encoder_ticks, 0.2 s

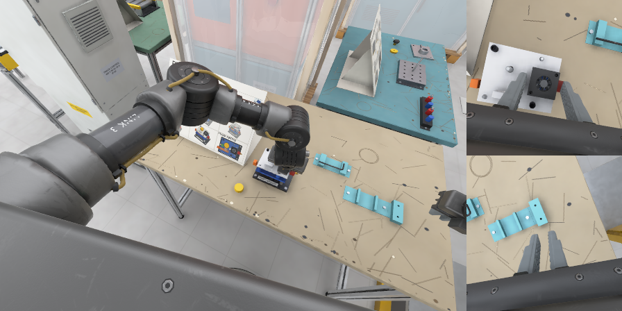R joints 102 70 -122 126 -64 -31 -16, 437 -462 1042, 35 -15 -92, -40 -92 0, 14. L joints 79 -6 -107 81 -65 -34 -18, 545 -64 965, 44 -10 -89, -21 -98 0, 54. Torso joints 894. Base. Head 14 55. Camera 120 17 1579, 55 14 -82, 25 -97 0
3203,2849,656,3483,1319,1693,1868,14,2947,1977,833,2971,1311,1658,1847,54,894,0,0,2048,2212,2675

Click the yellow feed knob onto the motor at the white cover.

3203,2849,656,3483,1319,1692,1868,14,2960,1981,844,2990,1290,1664,1864,54,894,0,0,2048,2212,2675
